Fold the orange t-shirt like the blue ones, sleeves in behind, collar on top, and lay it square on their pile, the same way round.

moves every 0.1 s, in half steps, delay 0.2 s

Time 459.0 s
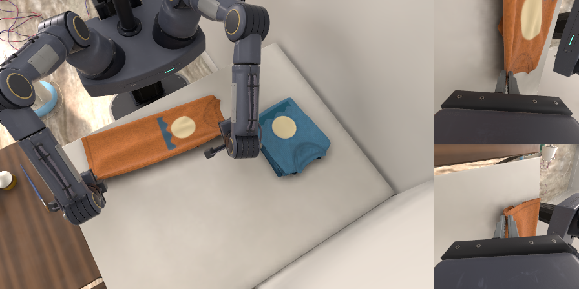C568 R409755326480582553469443576005e387660349 L510754367479582553469443576004e522666404

hold
hold
hold
R500502500501500502500 L502502499
R502504496502500503500 L502504496503500500500
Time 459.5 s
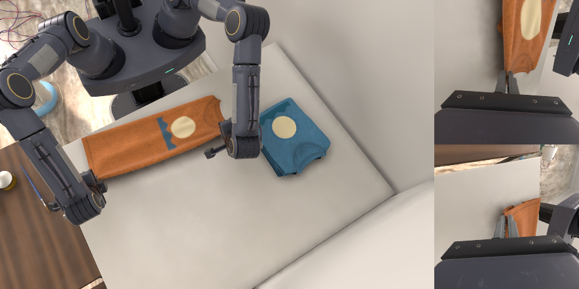C568 R409755326480582553469443576005e387660349 L510754367479582554469442576004e522667404

R504508492504500502500 L504508492504500502500
R505510491506500501500 L505510491505500504500
R504512489507500502500 L505512491507500502500
R504512489505500504500 L504512489506500501500
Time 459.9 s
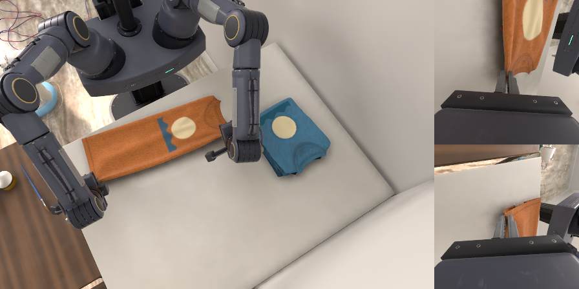C568 R410756325479581555470441575005e389663348 L511756366478580555470441575004e522669402

R504512489504500502500 L504514489504500502500
R505512491504500502500 L505514491504500502500
R504510492504500502500 L505510494504500502500
R502506496 L504506495
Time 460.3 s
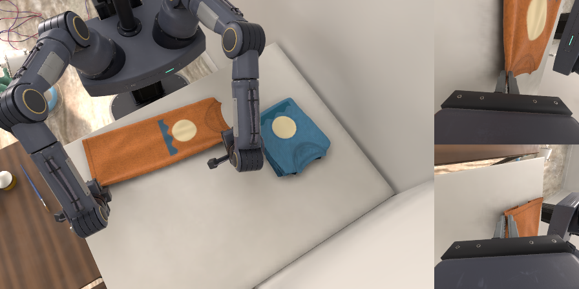C568 R411759322477578558471437572005e392669345 L512759363477578558471437572004e521676399

hold
hold
R501498502
hold
hold
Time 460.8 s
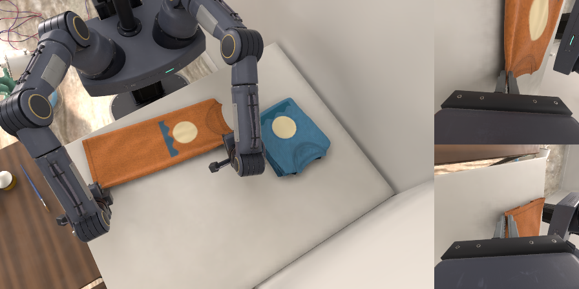C568 R411760321477577560471436571005e393672344 L512760362476577560471436571004e520680397

hold
R500496500500500500517 L501496502500500500518
R500494500 L500494500
hold
hold
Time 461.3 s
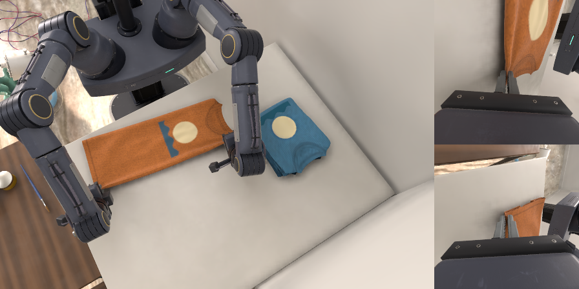C568 R411760320477577560471436571006e393673344 L513760361476577559471436571005e520680397

hold
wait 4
R504496492 L504496492
R508492481496500498500 L509492483496500498500
R510488477493500498500 L510490477493500498500
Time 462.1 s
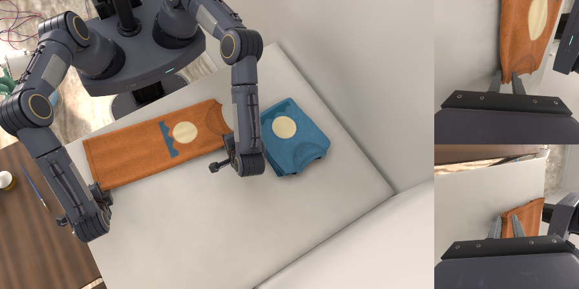C568 R411760320477577560471436571022e393672344 L512760361476577560471436571022e520680397

R510484480489500496500 L510484480489500496500
R506482485486500495500 L506482485488500494500
R505478491485500494500 L504478489485500494500
R504476495485500494500 L504476495484500495500
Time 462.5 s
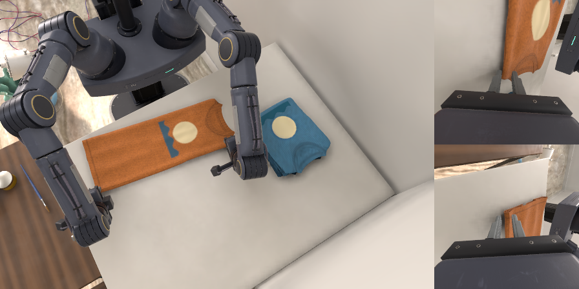C568 R413758316478580556470440574022e394673344 L514758357478580556470439574022e519681396

R503474498484500495500 L503474498484500495500
R502472499484500495500 L502472499484500492500
R502470499485498494500 L500472500485500494500
R500476500488500494500 L500476500486500495500
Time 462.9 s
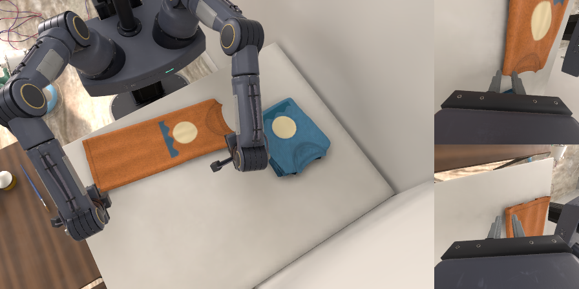C568 R414753314482586547468450580022e392665347 L515753355481586547467450580022e520672400

R501482502489500496500 L501482502490500497500
R501490502 L500490503496500498500
hold
hold
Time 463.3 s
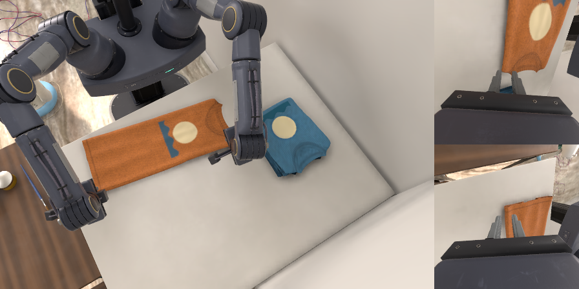C568 R414748313485591538466459585022e388657351 L515748354485591538466459584022e520664404

R500498503
hold
hold
R502498503502496499540 L498498504499496498540
R504496505500492497500 L493496508498492497500
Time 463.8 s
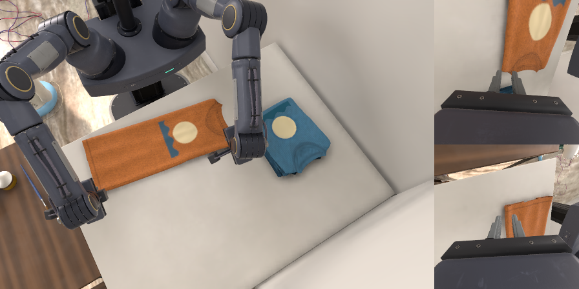C568 R414748313485591538466459585022e388657351 L515748354485591538465459585022e520663404

R509494508499488496500 L489494511498488497500
R513494510500484493500 L484494512498484494500
R519494511501480492500 L479494516497478492500
R521494514503474490500 L473494518495472491500
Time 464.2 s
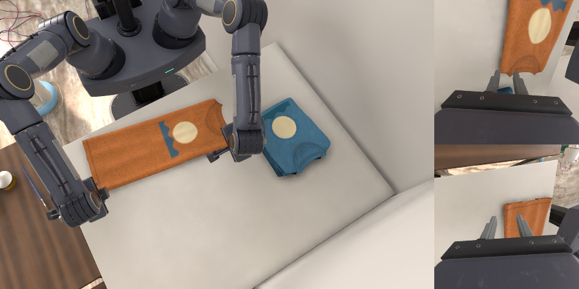C568 R416747314485592537459460582050e388657352 L513747355484592536459461582036e520661406

R525492516503470488500 L467494523494468489500
R525492516502468486500 L464494522493468488500
R529494518502468486500 L463494521493466488500
R530496520501468489500 L461494522494466489500
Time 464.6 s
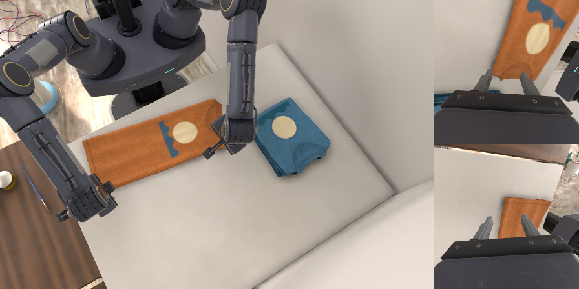C568 R420746316485592536440463571062e388656352 L507746359485594529440468573062e519654410

R533496520501468489500 L460496520494466489500
R531496521502468486500 L460496520496466488500
R530496520502468486500 L457496520496466488500
R531498521503466488500 L457496520493466488500
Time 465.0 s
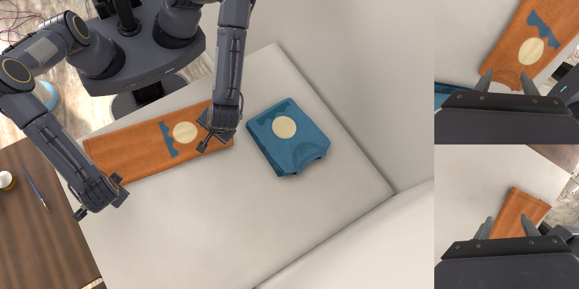C568 R427746320485593533422469554062e389654353 L499746363487597521420477556062e514645415

R534498522503466488500 L456498518493466488500
R533498523502468486500 L456498518494466489500
R533498523502468486500 L456498518496466488500
R535498523502468486500 L455498520496466488500
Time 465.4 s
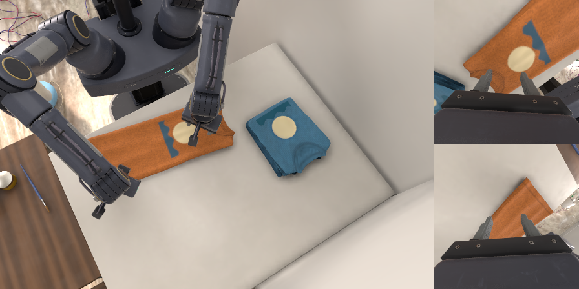C568 R434745324486594532408476532062e390654353 L490745367491599514407487534062e507639419

R535500526501470489500 L452500519495470491500
R538500529500472490500 L447500520495472494500
R542502531500474490500 L442502519494472495500
R541502534500476490500 L437504520495474496500
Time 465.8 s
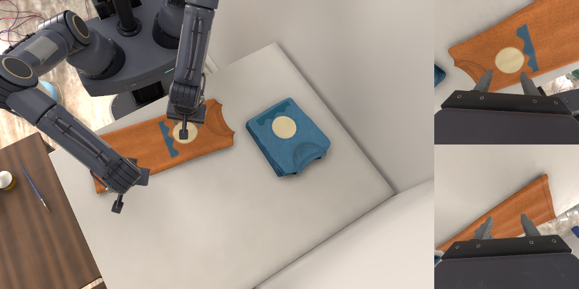C568 R442746329488595530402485509062e391654353 L479745371496600509401495511062e499634421

R544504537500476490500 L433506521495474496500
R543506540498476491500 L435508520495474496500
R541508537498476491500 L439510516496474498500
R537510535500474490500 L446512511496474498500
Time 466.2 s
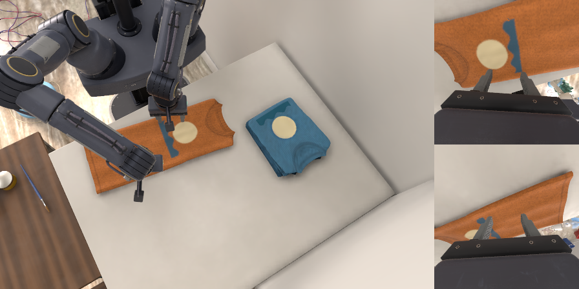C568 R451747336489596528401492490062e395654353 L466747375498600505400499492062e489631422

R532512528500476490500 L455514504495474496500
R527514525498478491500 L463516501495476496500
R521520517498484494500 L475520497496484498500
R515526513500490497500 L484526495498490501500
